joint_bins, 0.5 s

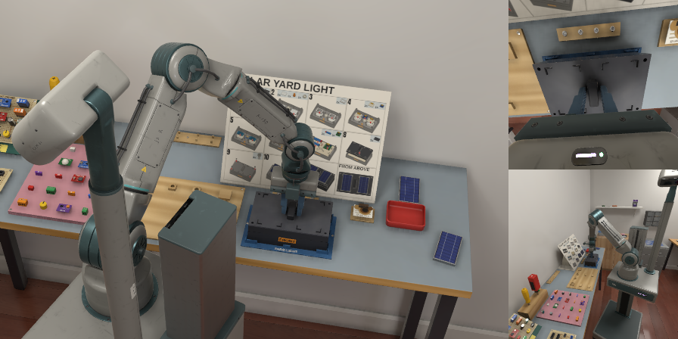R joints 84 44 -41 108 41 44 -77, -144 -443 72, 0 0 -100, -95 -31 0, 28. Torso joints 551. Base. Camera -643 791 1453, 32 -65 -69, -88 -47 3

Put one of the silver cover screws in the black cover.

126 131 124 110 121 143 140 57 128 128 128 128
